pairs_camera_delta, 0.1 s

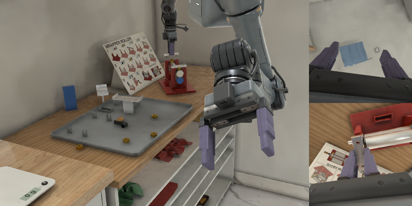R 95 -286 2080, 4 93 35, 18 34 -92, 19. L 132 82 591, -9 80 -59, 79 -30 -53, 94. Base. Camera 1499, -4 -93 -35

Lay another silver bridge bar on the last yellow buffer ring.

R: position x=+1 y=+3 z=+0 rotation rx=+0.0 ry=+0.1 rz=+0.1 grip=-19 | L: position x=+0 y=+0 z=+0 | base forward=+0 left=+0 turn_left=+0.0
